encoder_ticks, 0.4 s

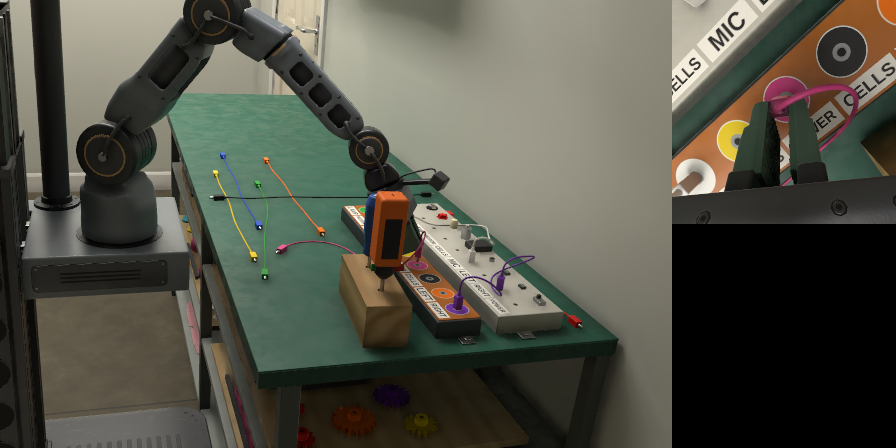R joints 24 29 104 -11 18 18, 554 -237 73, 42 -26 -87, -53 -85 0, 11. Torso joints 418. Base. Camera 41 -1372 576, 29 89 -36, 96 -28 8
2326,2379,3228,1918,2252,2248,11,418,0,0,2048

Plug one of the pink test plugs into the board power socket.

2326,2390,3233,1907,2235,2260,0,418,0,0,2048
